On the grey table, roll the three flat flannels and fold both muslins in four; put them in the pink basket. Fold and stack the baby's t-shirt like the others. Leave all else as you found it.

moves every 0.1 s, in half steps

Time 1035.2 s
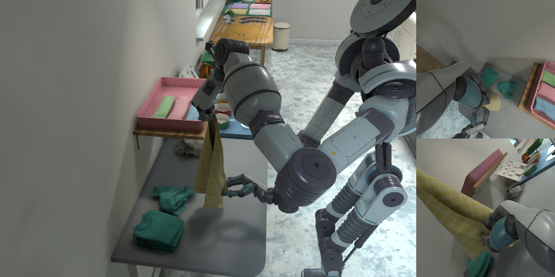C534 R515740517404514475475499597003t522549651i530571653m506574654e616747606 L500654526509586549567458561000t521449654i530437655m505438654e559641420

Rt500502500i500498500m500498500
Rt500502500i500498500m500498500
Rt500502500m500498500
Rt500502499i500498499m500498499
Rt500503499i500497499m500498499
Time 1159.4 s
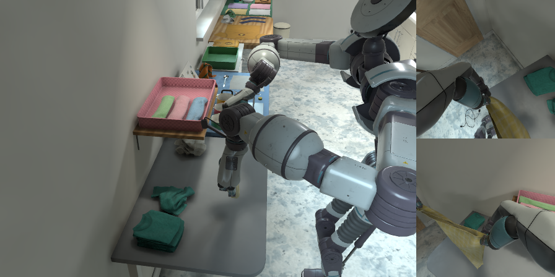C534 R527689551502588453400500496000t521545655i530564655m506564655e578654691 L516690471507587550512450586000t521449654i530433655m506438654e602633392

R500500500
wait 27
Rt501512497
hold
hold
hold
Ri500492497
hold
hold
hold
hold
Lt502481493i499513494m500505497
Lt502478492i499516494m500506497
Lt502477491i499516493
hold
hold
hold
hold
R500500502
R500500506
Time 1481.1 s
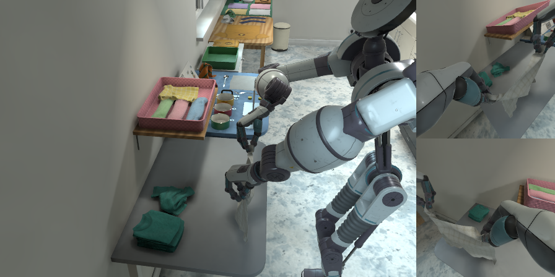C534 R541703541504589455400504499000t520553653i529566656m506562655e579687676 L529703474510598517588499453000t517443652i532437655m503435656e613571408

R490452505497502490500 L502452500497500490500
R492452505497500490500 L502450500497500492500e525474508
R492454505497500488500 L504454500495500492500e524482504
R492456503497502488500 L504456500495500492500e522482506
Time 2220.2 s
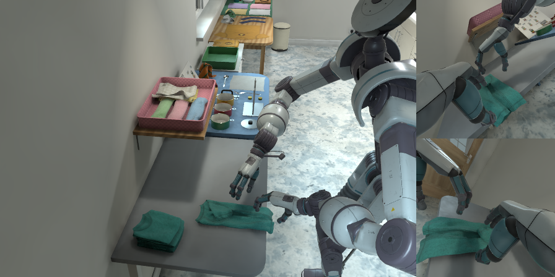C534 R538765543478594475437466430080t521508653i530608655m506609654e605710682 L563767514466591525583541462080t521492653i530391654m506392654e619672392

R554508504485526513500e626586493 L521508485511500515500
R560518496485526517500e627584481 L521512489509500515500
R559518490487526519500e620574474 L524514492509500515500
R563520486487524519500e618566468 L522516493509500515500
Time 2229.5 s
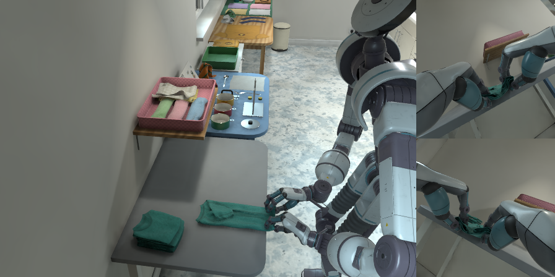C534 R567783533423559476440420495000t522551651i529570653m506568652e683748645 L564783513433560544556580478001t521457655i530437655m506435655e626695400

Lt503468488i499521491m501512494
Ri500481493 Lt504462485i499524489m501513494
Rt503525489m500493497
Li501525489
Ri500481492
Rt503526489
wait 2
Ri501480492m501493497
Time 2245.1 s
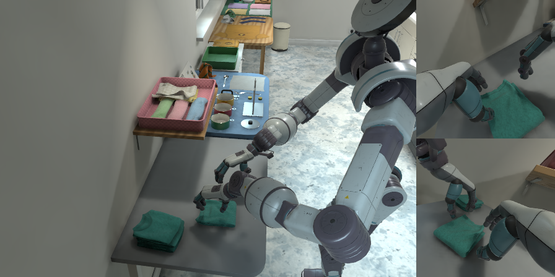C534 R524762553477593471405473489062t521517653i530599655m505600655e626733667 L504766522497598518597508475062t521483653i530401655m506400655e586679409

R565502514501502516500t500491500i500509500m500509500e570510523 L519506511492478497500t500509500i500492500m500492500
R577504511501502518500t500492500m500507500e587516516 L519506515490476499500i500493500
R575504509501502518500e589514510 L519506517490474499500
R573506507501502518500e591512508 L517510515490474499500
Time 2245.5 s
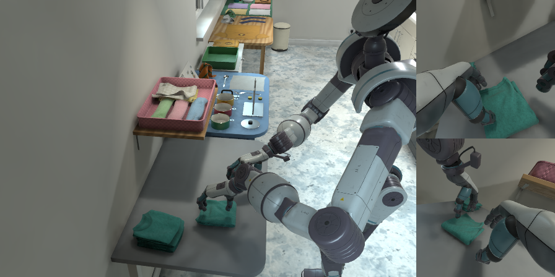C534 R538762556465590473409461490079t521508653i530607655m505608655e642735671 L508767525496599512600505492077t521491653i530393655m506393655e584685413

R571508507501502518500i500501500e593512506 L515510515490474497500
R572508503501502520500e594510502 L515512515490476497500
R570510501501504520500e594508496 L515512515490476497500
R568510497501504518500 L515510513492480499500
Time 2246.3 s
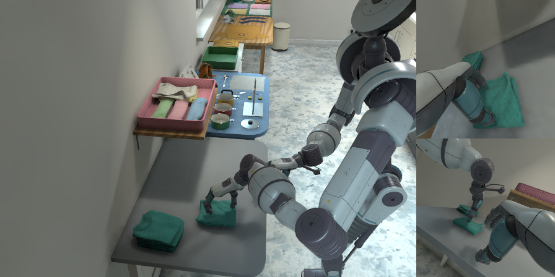C534 R564765554442578476421439492080t521507653i530608655m505608655e678738668 L513772529497600502598502521078t521491653i530393655m506393655e580697425

R561518486501504518500e573498479 L511514509496484496500
R557518486499502518500e567498477 L509514509496482498500
R551514484499502516500e553498480 L507514508496486498500
R541514483501502512500 L502514504
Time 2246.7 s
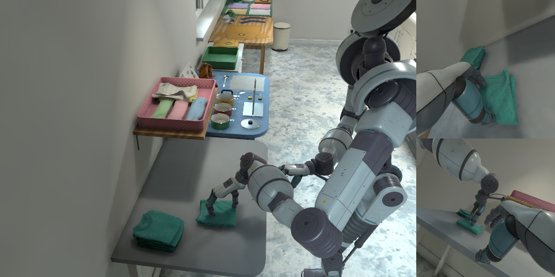C534 R575768551433571477429430494080t521507653i530608655m505608655e691738664 L515775530499600500595501531078t521491653i530393655m506393655e578702430

R529510484501500508500 L500512500498498500500
R523514484498500506500 L502516500
R519512487499500508500 L500516500
R521512485499500508500 L500514502
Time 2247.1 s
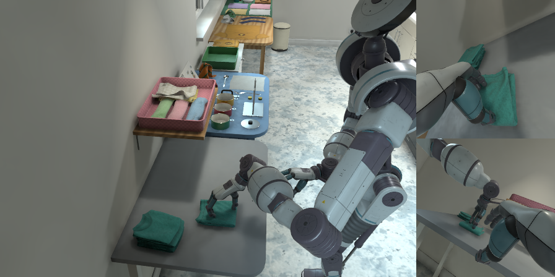C534 R580770548429567476433426494080t521507653i530608655m505608655e695738661 L514778530499600499595501531078t521491653i530393655m506393655e578703431

R521512485500500506500 L500514500
R521512485500500506500 L500514500
R515508487500500506500 L500512498
hold
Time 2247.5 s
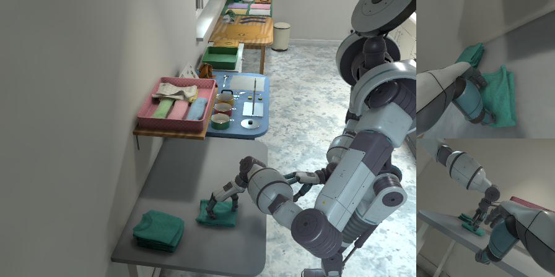C534 R583772545426564477436424494080t521507653i530608655m505608655e696738659 L515780530499600499595501531078t521491653i530393655m506393655e579704431

R502500498
Lm500499500
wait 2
L500504500
L500510500t501500500
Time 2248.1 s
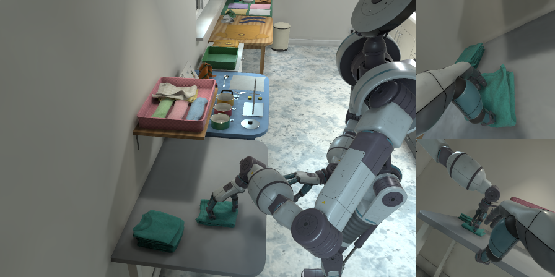C534 R584772545427564477436424494080t521507653i530608655m505608655e696738659 L515780530499600499595501531078t521491653i530393655m506393655e579704431

L502510498500506500500
L506506496500518500500e503482482
L507504491500526500500
L505504492502528498500
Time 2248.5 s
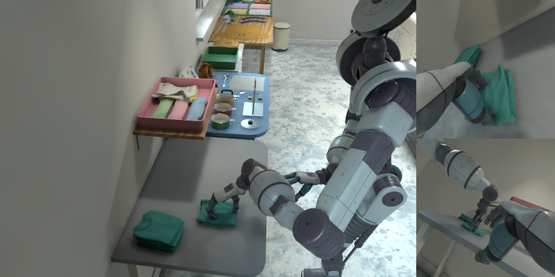C534 R584772545427564476436424494080t521507653i530608655m505608655e696738659 L515781530498600499598502521078t522491653i530392655m506393654e580701429

L507504489502528498500
L507502491502528498500i500501499
L507504491500528498500i500502499
L506504494502528498500t499500500
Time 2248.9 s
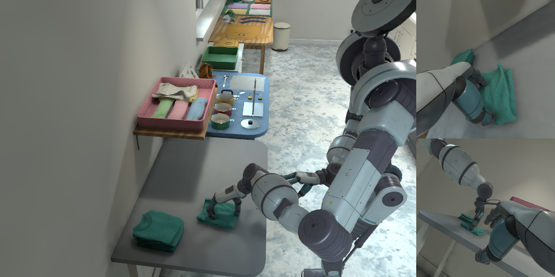C534 R584772545427564476436424494080t521507653i530608655m505608655e696738659 L517781528498600499600502503078t522491653i530392654m506393654e582697423

L505504492502528498500
L505502492502530498500m501499500e504468474
L505504492502530498500i500501501e502468476
L505504492502528498500e504470478
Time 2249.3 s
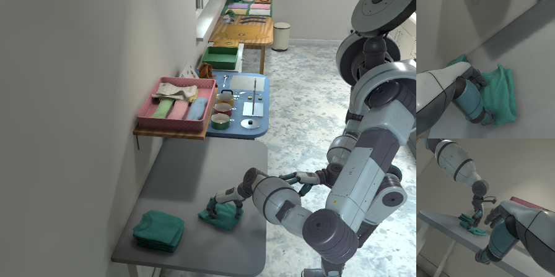C534 R584772545427564477436424494080t521507653i530608655m505608655e696738659 L518781526498600500598502483078t521491653i530392654m506392654e583691418

L505502492502528498500m500500501
L506502494502528498500
L505504492500528498500i500502500
L505504492500528498500
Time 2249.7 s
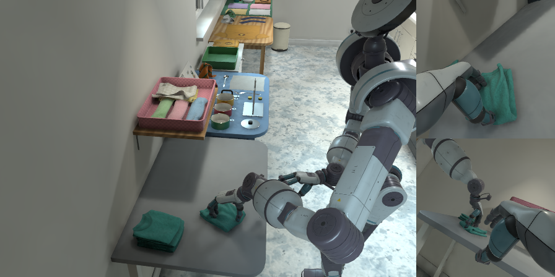C534 R584772545427564477436424494080t521507653i530608655m505608655e696738659 L519781525498600500593502464078t521491653i530392655m506392655e584686414

L504504496502522498500
L502504498502512498500
hold
hold
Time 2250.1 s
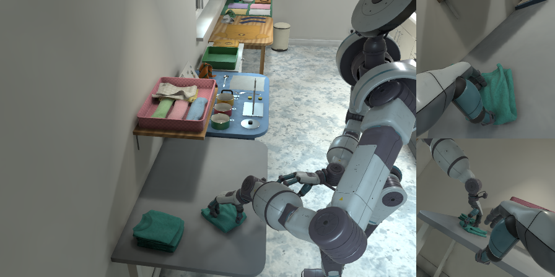C534 R584772545427564477436424494080t521507653i530608655m505608655e696738659 L519781524498600501589502455078t521491653i530393655m506393655e585684412

L504504498500512496500
L506502496500522496500
L506502494500528498500
L506504494500528498500
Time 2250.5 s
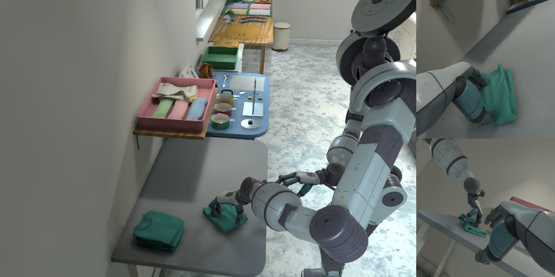C534 R584772545427564477436424494080t521507653i530608655m505608655e696738659 L520781523498600501583502445078t521491653i530393655m506393655e585681411

L505504492500528498500i501501500
L504504494500528498500e484466495
L504504494500530498500
L506504494500530496500
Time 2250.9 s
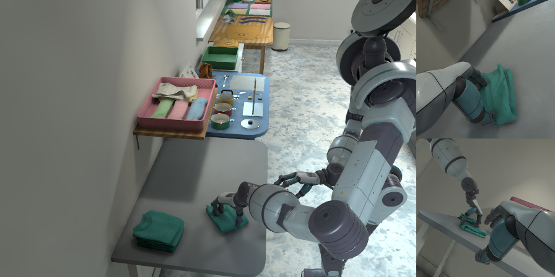C534 R584772545427564477436424494080t521507653i530608655m505608655e696738659 L521781522498600501571502430078t521491653i530393655m506393655e582675410

L506504494500528496500
L506504496500528498500
L506504496500528498500
L504504494500530498500i500501501
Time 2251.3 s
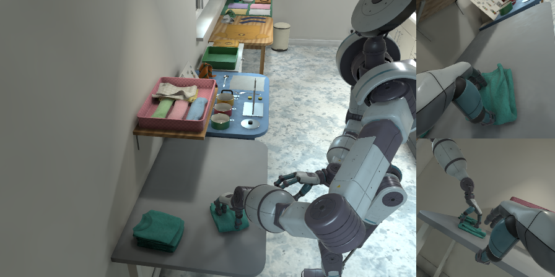C534 R584772545426564477436424494080t521507653i530608655m505608655e696738659 L522781521498600501556502417078t521491653i530393655m506393655e579669410

L504504494500530496500
L504504496498528496500i499501500m501500500
L504504496498528496500
L506504496498528498500e461460523
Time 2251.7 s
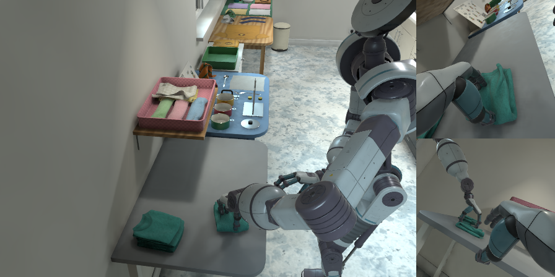C534 R584772545426564477436424494080t521507653i530608655m505608655e696738659 L522781520499600502539502408078t521491653i529393655m506393654e572660413

L504504496498528498500e475478516
L504504496498528498500
L506504496498530496500m500499500
L506504496500530498500
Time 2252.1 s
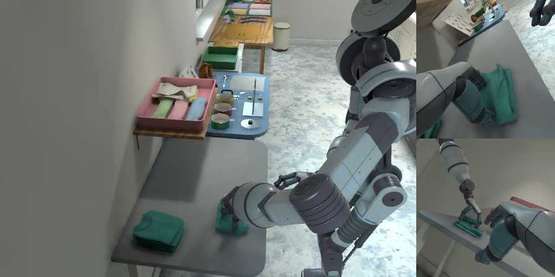C534 R584772545427564477436424494080t521507653i530608655m505608655e696738659 L523781519499600501520501402078t521491653i529393655m506393654e569657414

L506504498500528498500i501500500
L506504498500528498500
L504504498498530498500
L504504498498530498500
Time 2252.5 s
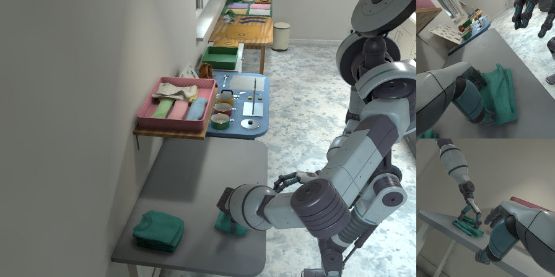C534 R584772545427564477436424494080t521507653i530608655m505608655e696738659 L524781518500600502501502400078t521491653i530393655m506393654e570661415

L506504498498528498500m500500501
L506504498498528498500
L506504498498528498500e485506515
L504504498498528498500m500499500
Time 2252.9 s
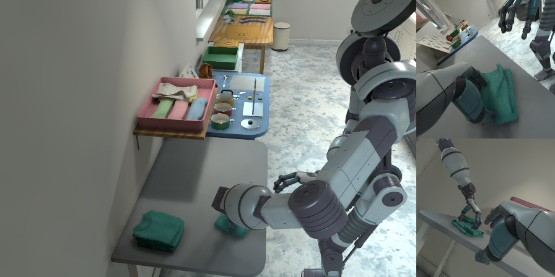C534 R584772545427564477436424494080t521507653i530608655m505608655e696738659 L525781518500600502481502402078t521491653i530393655m506393655e569664416

L504504498498530500500
L506504500498530500500
L506504498498528500500
L506504498498528498500
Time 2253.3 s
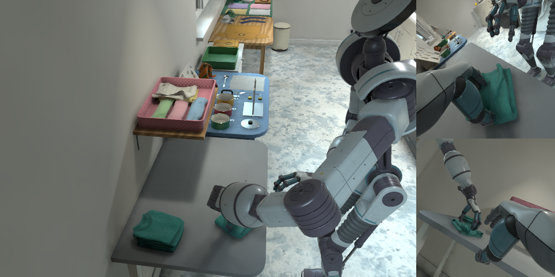C534 R583772545427564477436424494080t521507653i530608655m505608655e696738659 L526781518500600502462502407078t521491653i530393655m506393654e567665419

L506504498498528498500e479502521
L506504500498530498500m500499501
L506504500498530500500
L506504500498528500500
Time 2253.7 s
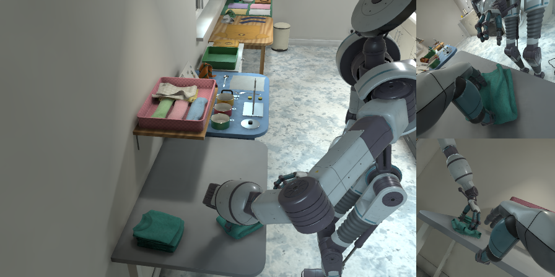C534 R583772545427564477436424494080t521507653i530608655m505608655e696738659 L527781517501600502445502417078t521491653i530393655m505393655e563666422

L506504498498528500500i500500499
L506504498498528500500
L508504499498530500500e478498524
L508504499498530500500
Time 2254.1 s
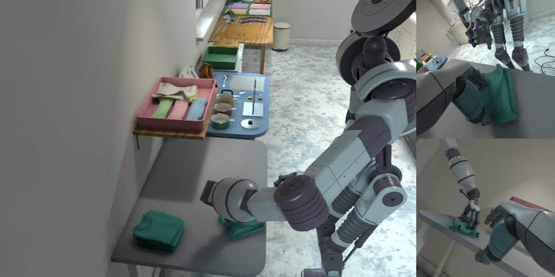C534 R584772545427564477436424494080t521507653i530608655m505608655e696738659 L528781517501600502430502429078t521491653i530393654m505393655e561666425

L506504500498530500500i499500501
L506504500498528500500m501498500
L506504500498528500500i500501501
L508504499496528500500
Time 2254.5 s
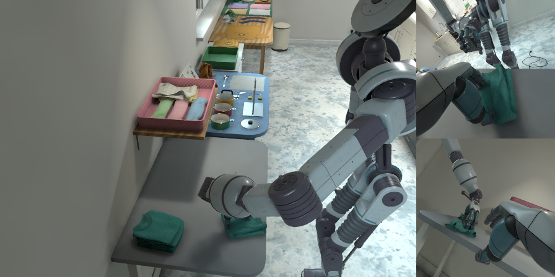C534 R584772545427564477436424494080t521507653i530608655m505608655e696738659 L529781517502600502417502444078t521491653i529393655m506393654e558667429

L508502499496530500500
L508502499498530500500e480496525
L508504499498528500500
L506504500498526500500
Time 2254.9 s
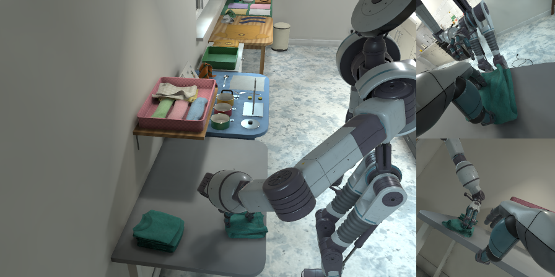C534 R583772545426564477436424494080t521507653i530608655m505608655e696738659 L531781517502600501408502461078t521491653i529393655m506392654e554666433

L506504500498518500500
hold
Li501500499
hold
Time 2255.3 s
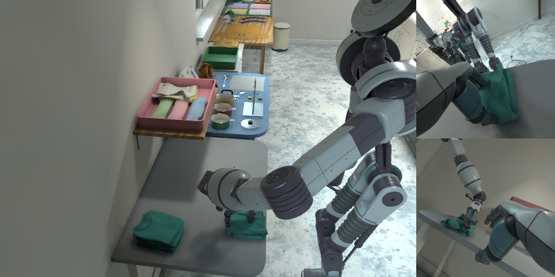C534 R584772545427564477436424494080t521507653i530608655m505608655e696738659 L532781517502600501405502468078t521491653i530393655m506393654e553667435

hold
Lm500499501
hold
L508504499i500500501
L516504499
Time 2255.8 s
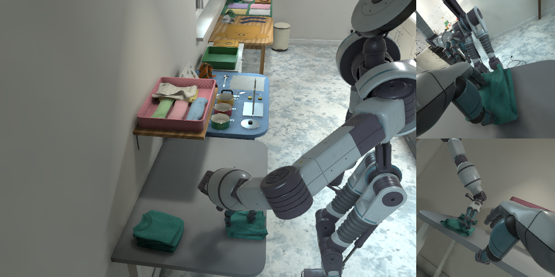C534 R583772545427564477436424494080t521507653i530608655m505608655e696738659 L532781517502600501405502468078t521491653i530393655m506393655e553666435

L522504496
L522504496i500499500
L522504496
L520504497m499498500
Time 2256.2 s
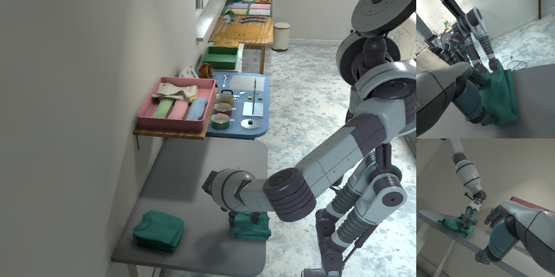C534 R584772545427564476436424494080t521507653i530608655m505608655e696738659 L537781516502600500405502468078t521491653i530393655m506393655e555667433

L520504497
L520504497m500497500e504494494
L522502498
L520502499
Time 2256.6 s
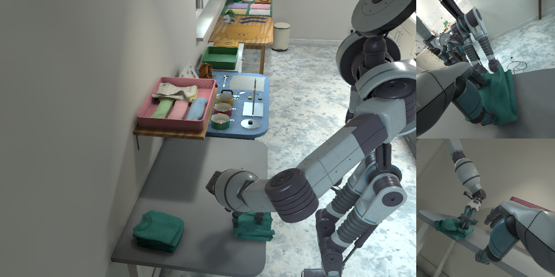C534 R583772545427564477436424494080t521507653i530608655m505608655e696738659 L540781516502600500405502468078t521491653i530393655m506392654e556666431

L522504496i499500500
L520502497
hold
L506504500
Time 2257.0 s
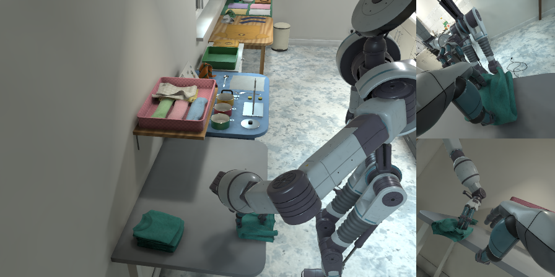C534 R584772545427564477436424494080t521507653i530608655m505608655e696738659 L543781515502600500405502468078t521491653i529393655m506392654e557666429

Lm500499500
Li501499500
L500502500
L500496500
L500490500m501499501
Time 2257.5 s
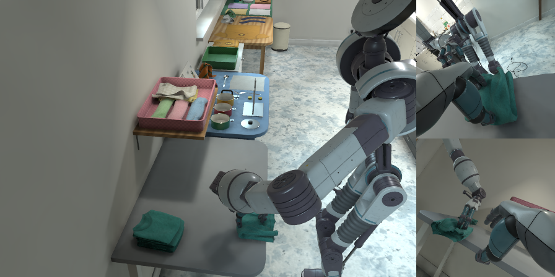C534 R584772545427564477436424494080t521507653i530608655m505608655e696738659 L544780515502600500405502468079t521491653i530392655m506392654e557666429

L500486500
L500482500
L498476498500492500500i500501500m500501500
L498472498502486498500
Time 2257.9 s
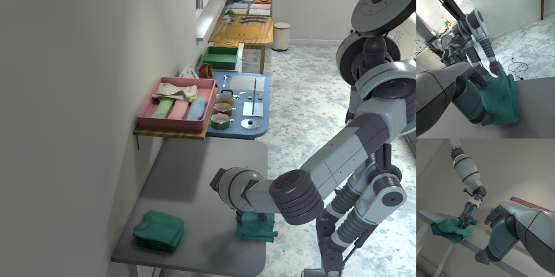C534 R583772545427564476436424494080t521507653i530608655m505608655e696738659 L543776515502600500406502465079t521491653i530392655m506392655e558664427

L500472496502482496500e512482477
L502476494502482496500e514486477
L500484496500488498500e521506479
Le525528482
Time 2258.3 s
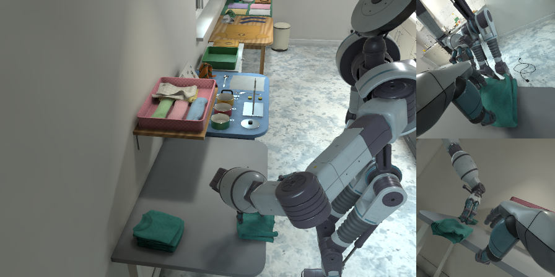C534 R583772545427564476436424494080t521507653i530608655m505608655e696738659 L544772514504600501410504456078t521491653i530393655m506392655e561662423

L502500500500498500500e527540488
Le527542488
Le525540490
Le524542492
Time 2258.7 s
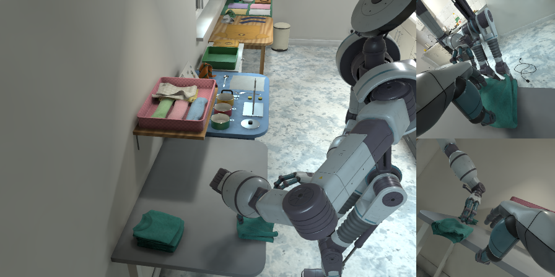C534 R584772545427564476436424494080t521507653i530608655m505608655e696738659 L544772514504600501411504455078t521491653i530393655m506392655e567670421

Le526540494
L500502498e526542496
Le526542498
Le526542500
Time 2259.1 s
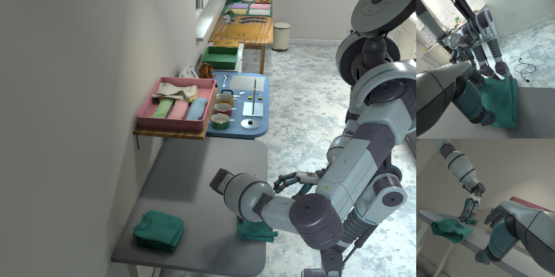C534 R584772545427564476436424494080t521507653i530608655m505608655e696738659 L544772514504600502411504455078t521491653i530393655m506392655e572679420

Le526542500
Le526542502
Le526544504
Le526542506
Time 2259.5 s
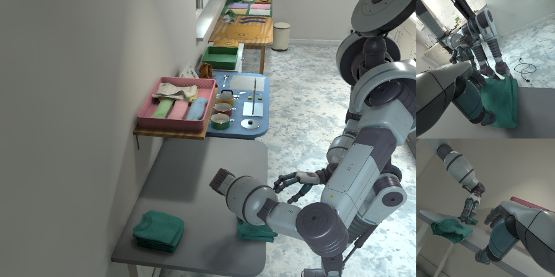C534 R583772545427564476436424494080t521507653i530608655m505608655e696738659 L543771514504600502411504455078t521491653i530393655m506392655e577687420

Le527544508
Le527546508
Le527546510
Le527546512
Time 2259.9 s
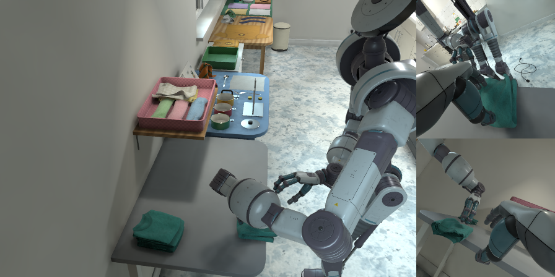C534 R584772545427564476436424494080t521507653i530608655m505608655e696738659 L543772514504600502411504456078t521491653i530393655m506392655e583696422

Le527546516
Le527546518
Le529548520
L502502500e530548522
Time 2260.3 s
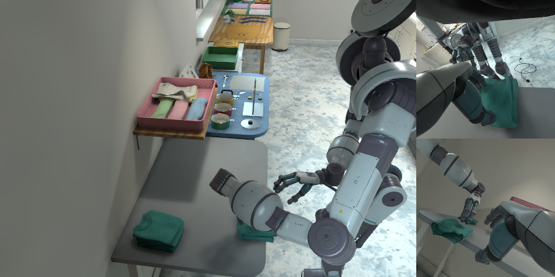C534 R583772545427564476436424494080t521507653i530608655m505608655e696738659 L543772514504600502411504455078t521491653i530393655m506392655e589706425

L502500498500496500500t500501500i500499500m499500500e529544520
L504494494500484498500e530524500
L505490490502472496500
L507488483504464496500
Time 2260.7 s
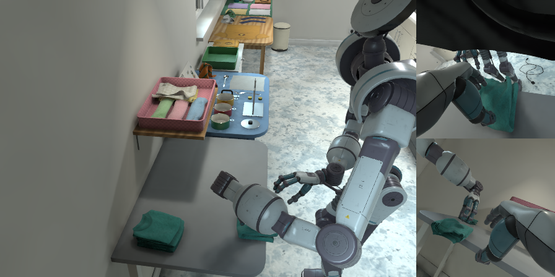C534 R583772545427564476436424494080t521507653i530608655m505608655e696738659 L544770513505600503417506444079t521492653i530392655m505392655e595711425

L509490481504462496500
L509492481504462496500
L509494483506464496500
L509492483506464496500
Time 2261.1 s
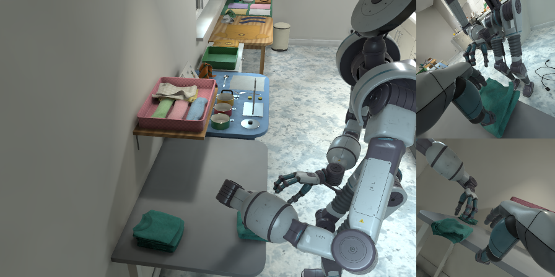C534 R583772545427564476436424494080t521507653i530608655m505608655e696738659 L546769510507599508435510425079t521492653i530392655m505392655e604708418

L511492481506462496500
L509492481506462496500
L509494481506464496500
L509492483506464496500
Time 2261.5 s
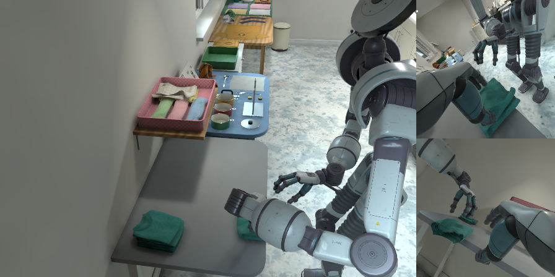C534 R584772545427564476436424494080t521507653i530608655m505608655e696738659 L548767506508599513457515411079t521492653i530392655m505392655e613704410

L511492483506464496500
L511492481504462496500
L511492483506462496500
L511494483506464496500
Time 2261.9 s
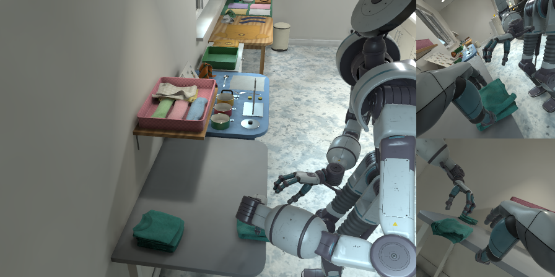C534 R583772545427564476436424494080t521507653i530608655m505608655e696738659 L550765503508598518483519403079t521492653i530392655m505392655e623698403

R500500496 L513496485506464496500
R498502494 L517498485510464499500
R497502492 L521500487512466503500
R497502490 L523502486514466505500
